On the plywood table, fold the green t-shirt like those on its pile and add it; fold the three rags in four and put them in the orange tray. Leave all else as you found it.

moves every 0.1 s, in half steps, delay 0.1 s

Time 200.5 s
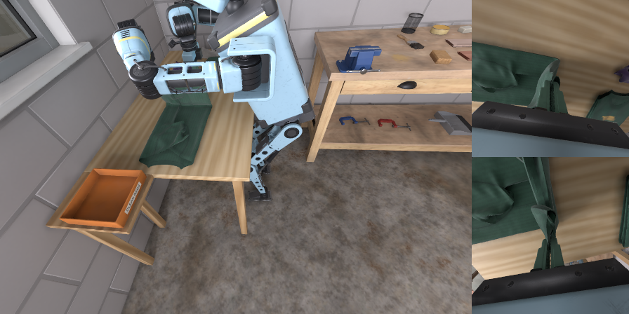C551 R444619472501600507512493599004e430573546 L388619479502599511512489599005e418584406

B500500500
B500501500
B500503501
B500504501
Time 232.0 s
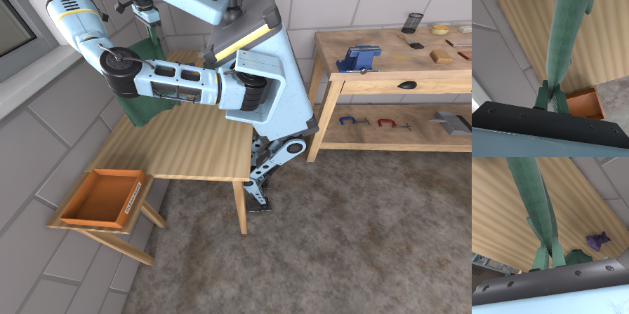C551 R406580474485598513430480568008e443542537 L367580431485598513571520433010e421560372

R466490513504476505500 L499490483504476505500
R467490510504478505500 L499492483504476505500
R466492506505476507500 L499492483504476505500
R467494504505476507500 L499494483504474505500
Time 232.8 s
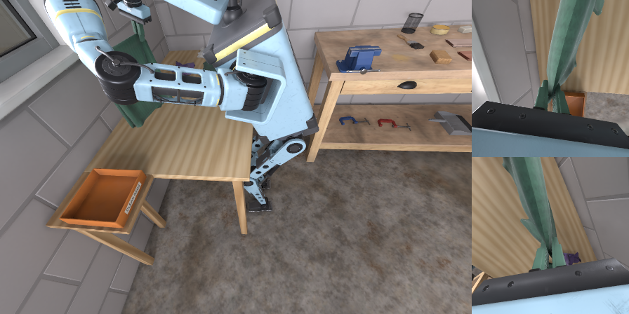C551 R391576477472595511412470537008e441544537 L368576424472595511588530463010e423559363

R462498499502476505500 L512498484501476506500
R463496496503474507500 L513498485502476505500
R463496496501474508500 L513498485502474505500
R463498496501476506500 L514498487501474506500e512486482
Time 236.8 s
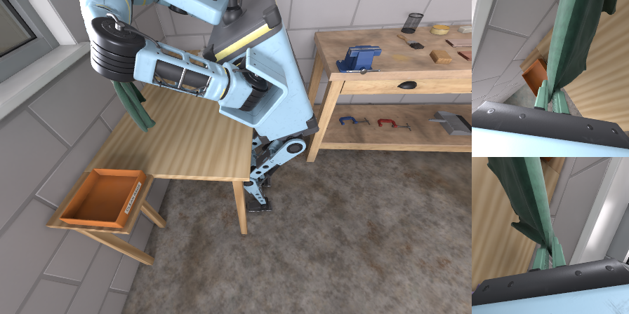C551 R355575465460588475424453455008e432555526 L385575415460589476576546546009e433541358

B497492487
B496487479
B495482472
B493478465
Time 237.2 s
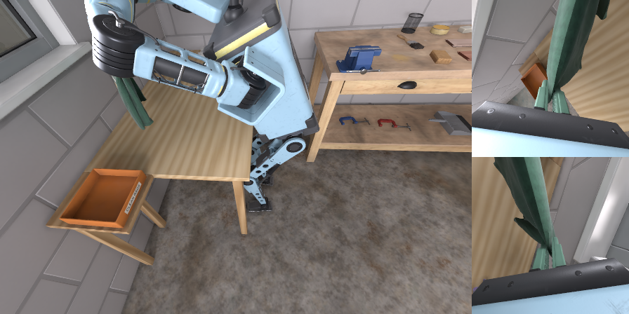C551 R357575476459588478422453458008e436555532 L385575425459589478578546542009e431541364

B491475459
B490472454
B489469449
B488467445
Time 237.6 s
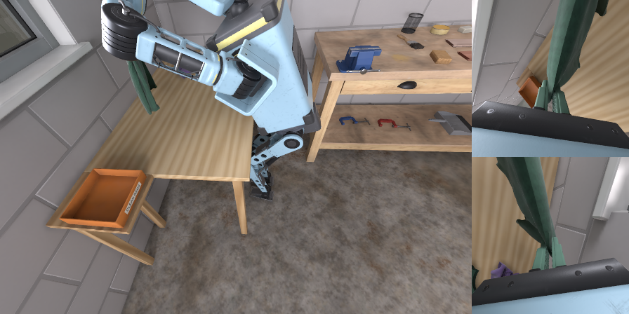C551 R368575508456588483418453468008e452555552 L389575454457589483583546532009e427541386

B488465442
B487464440
L502500499501500502500 B487463439
B487463439
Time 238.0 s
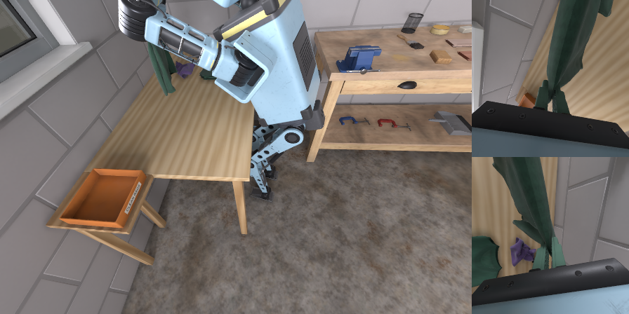C551 R388575549454588491413453483008e478555576 L399575492455589491587546517009e425541417

B487463440
B487465442
B488467446
B490470450
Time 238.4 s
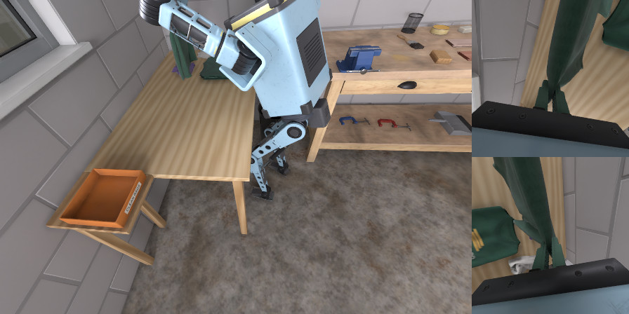C551 R416575586453588499412453499008e510555597 L417575528453588499588547502009e429541450

R498500496502500499500 B491472454
B492476460
B493480467
L498498496 B495484474
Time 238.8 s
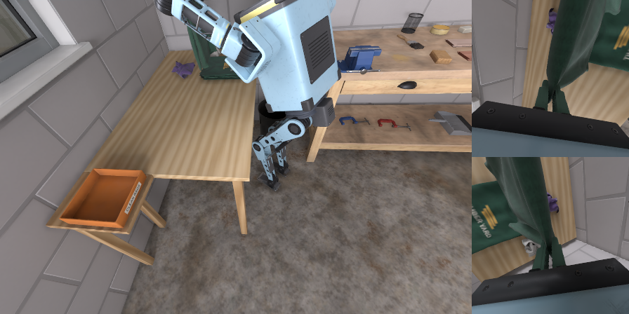C551 R441575609453588506412453510008e536555608 L434575552453588505588547490009e436541474

B496488481
B498493488
hold
hold
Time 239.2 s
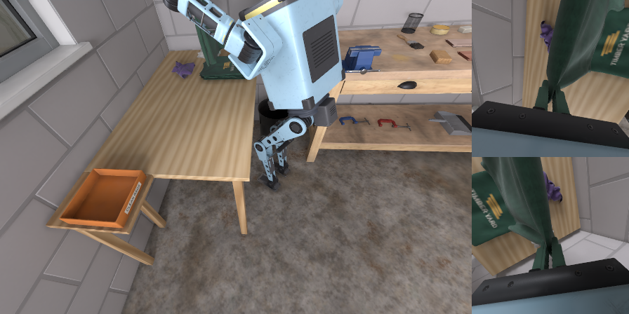C551 R451575617454588508413453515008e549555612 L441575560454588508587547486009e440541485

hold
hold
hold
hold
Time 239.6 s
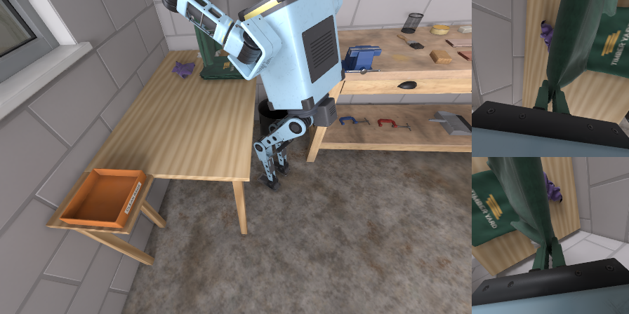C551 R450575617454588508413453514008e548555612 L441575560454588508587547486009e440541485

hold
hold
hold
hold
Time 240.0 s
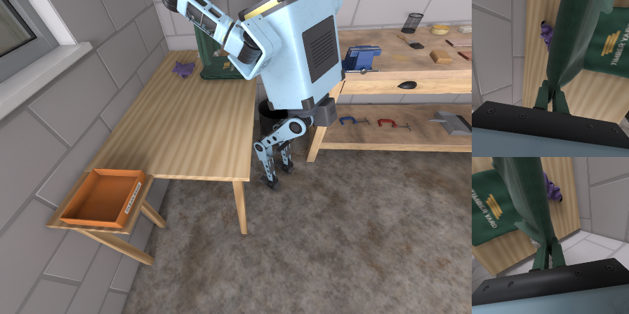C551 R450575617454588508413453514008e548555612 L441575560454588508587547486009e440541485

hold
R500500500
hold
hold
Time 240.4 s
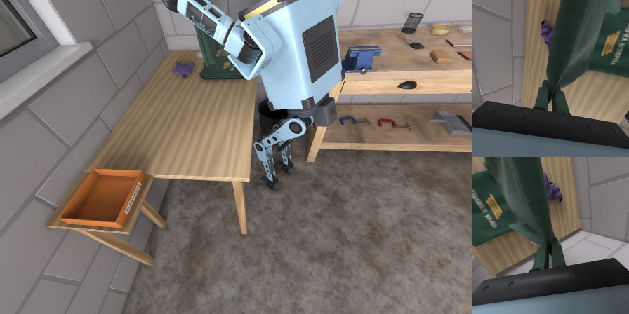C551 R450575617454588508413453514008e549555612 L441575560454588508587547486009e440541485

hold
hold
hold
hold
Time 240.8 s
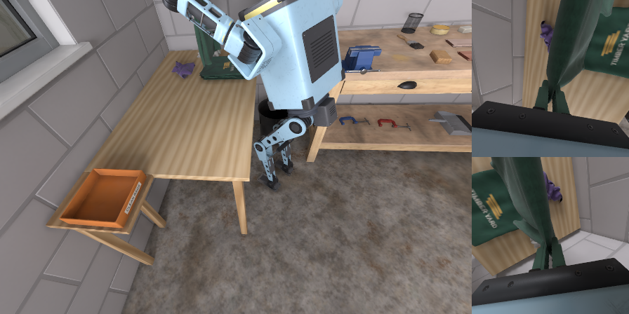C551 R450575617454588508413453515008e549555612 L441575560454588508587547486009e440541485

hold
hold
hold
hold
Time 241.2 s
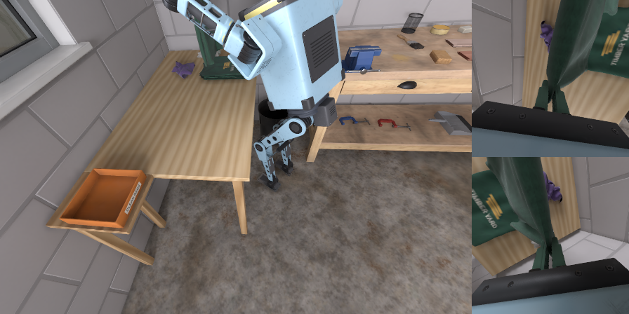C551 R450575617454588508413453515008e549555612 L441575560454588508587547486009e440541485

hold
hold
hold
hold
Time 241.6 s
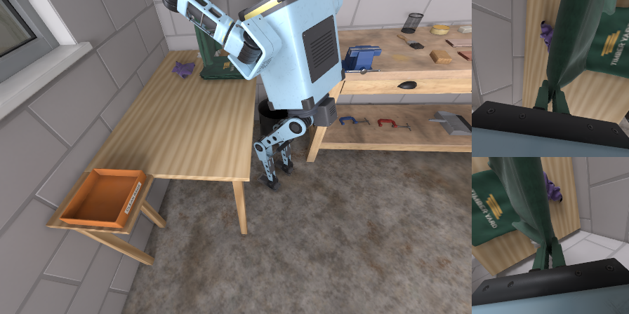C551 R450575617454588508413453515008e549555612 L441575560454588508587547486009e440541485

hold
hold
hold
hold
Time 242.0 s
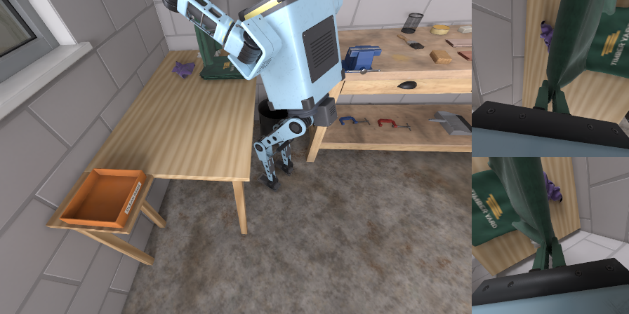C551 R450575617454588508413453515008e549555612 L441575560454588508587547486009e440541485

hold
hold
hold
hold
hold
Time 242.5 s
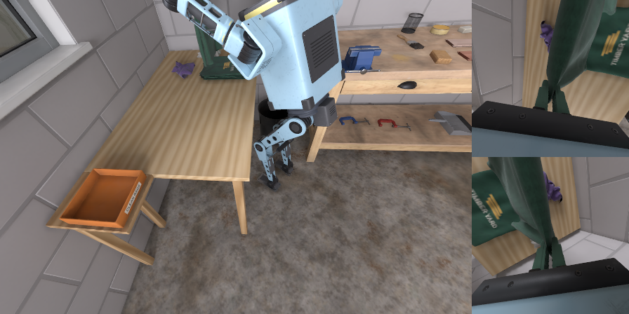C551 R450575617454588508413453515008e549555612 L441575560454588508587547486009e440541485

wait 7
R489500505501500502500 L491500504501500502500
R478500510 L480500509500500504500
R466500513500500504500 L469500514500498504500
R457500517501498508500 L463500516501498506500
